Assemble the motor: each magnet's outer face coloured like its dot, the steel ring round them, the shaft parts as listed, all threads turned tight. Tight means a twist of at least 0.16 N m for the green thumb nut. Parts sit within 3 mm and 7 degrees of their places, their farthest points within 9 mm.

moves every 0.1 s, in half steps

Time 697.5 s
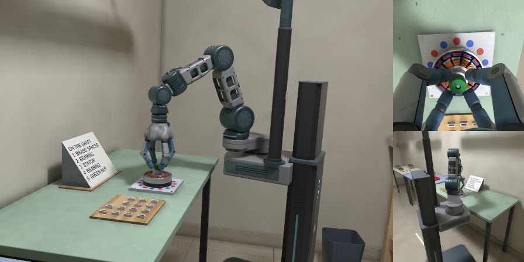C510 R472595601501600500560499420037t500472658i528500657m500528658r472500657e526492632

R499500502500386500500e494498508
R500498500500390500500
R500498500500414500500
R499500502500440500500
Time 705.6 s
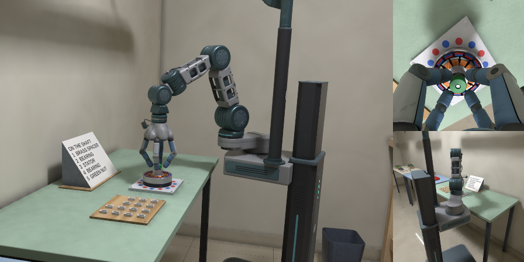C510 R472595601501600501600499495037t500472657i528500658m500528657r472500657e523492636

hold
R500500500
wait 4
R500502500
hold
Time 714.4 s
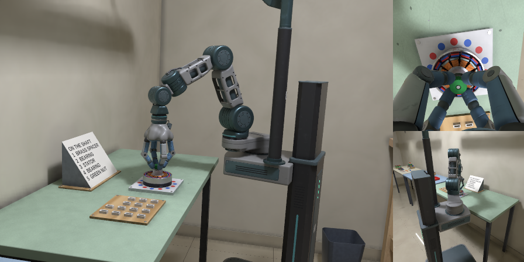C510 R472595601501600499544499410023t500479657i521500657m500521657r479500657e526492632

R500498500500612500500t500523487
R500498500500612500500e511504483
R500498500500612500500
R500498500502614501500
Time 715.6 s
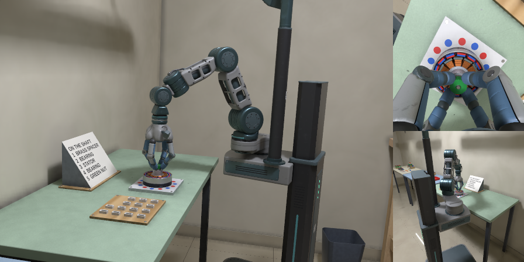C510 R472595601499600500408499540022t500479656i521500657m500521657r479500657e530494625

R502498501498614499500
R502498501500614500500
R500498500500612500500
R502498501500612500500
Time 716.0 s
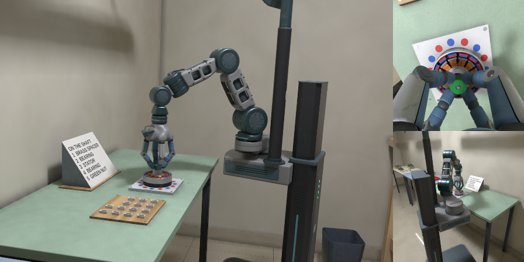C510 R472596601500600501476499597022t500479656i521500657m500521657r479500657e531495623

R502498501500612500500
R500498500500608500500
R500498500500586500500
R502498501499560502500
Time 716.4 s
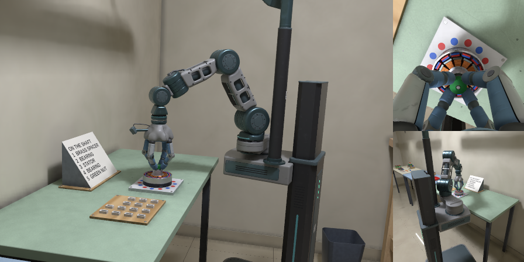C510 R472596601501600501547499588023t500479656i521500657m500521657r479500657e531496623

R502498501499532502500
hold
hold
hold
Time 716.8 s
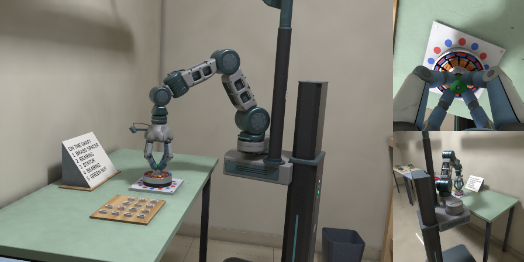C510 R472596601500600501559499581023t500479656i521500657m500521657r479500657e532496623

R500498500500496500500t500512494i481501490m500480489r520501489
R500498500500488500500t500499500i499500500m500501500r499500500
R500498500500470500500t500498500i502500500m500502500r498500500
R500498500500450500500t500496500i504500500m500504500r496500500
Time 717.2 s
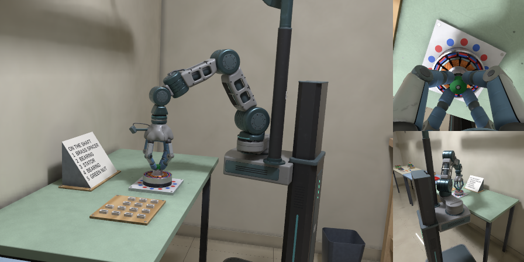C510 R472595601500600501550499587027t500477657i523500657m500523658r477500658e532496623

R500500500498426499500e502500501
R500500500498406499500
R502500501500398500500i502500500m500503500r498500500
R499500502500396500500t500499500i502500500r498500500
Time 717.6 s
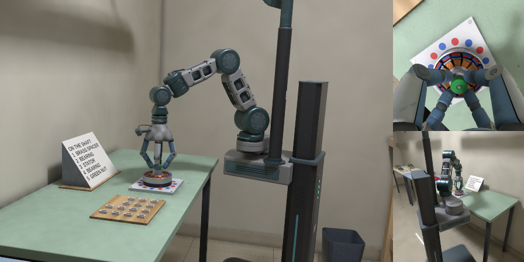C510 R472595601500600501490499599033t500474657i525500657m500526658r474500657e531496623

R499500502500396500500t500498501i502500500
R500498500500398500500m500501500
R503498499500418500500r499500500
R500500500500442500500
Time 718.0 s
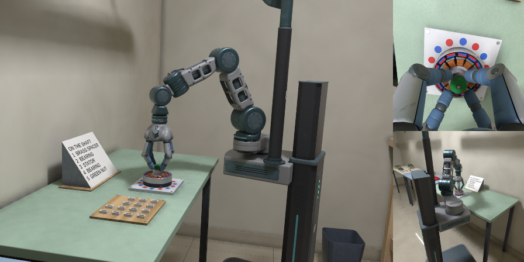C510 R472595601500600500428499570036t500472658i527500657m500528658r472500657e531494624

R500500500500470500500i501500500
hold
hold
R499500502500500500500
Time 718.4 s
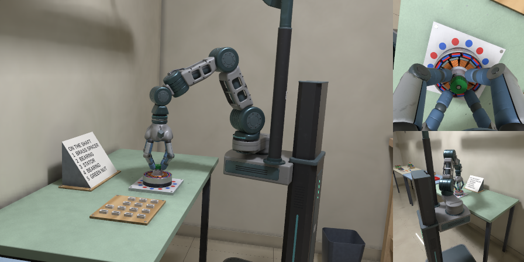C510 R472595601499600500420499560036t500472658i528500657m500528658r472500658e530494625

R499500502
hold
R502500501500504500500t500505500i496500500m500495500r505500500
R500500500500508500500
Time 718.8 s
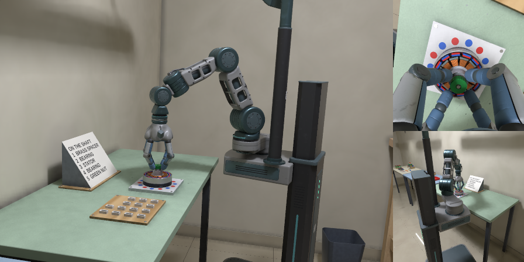C510 R472595601499600500420499560036t500472658i528500657m500527658r472500658e530494625

R500500500500522500500t500505500i496500500m500495500r505500500
R500500500500540500500t500505500i496500500m500494500r505500500
R500500500500566500500t500501500i496500501m500499500r505500500
R500500500500592500500t500505498i494500498m500492497r507500497
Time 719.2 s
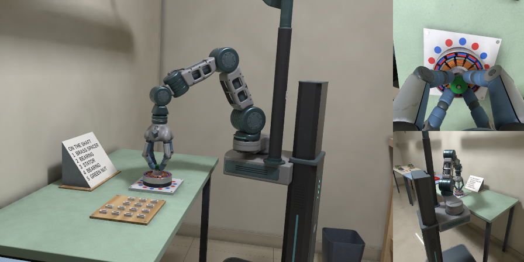C510 R472595601500600501440499580027t500477658i524500658m500523659r478500658e531495624

R500500500500606500500t500515492i480500489m500478488r520500489
R500498500500612500500t500523487i468500479m500466478r532500479e508508490
R499498502499600502500t500525485i464500476m500462474r535500476
R500498500499576502500i466500477
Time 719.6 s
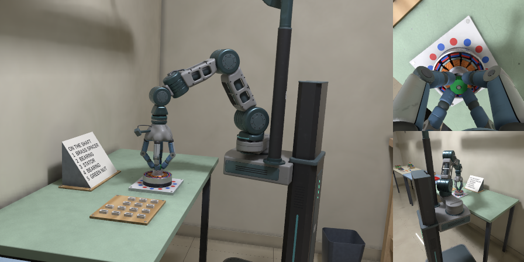C510 R472596601500600501511499599022t500480656i521500657m500521657r480500657e532496623

R499498502500548500500
R499498502500524500500m500464475
Rt500523487
hold
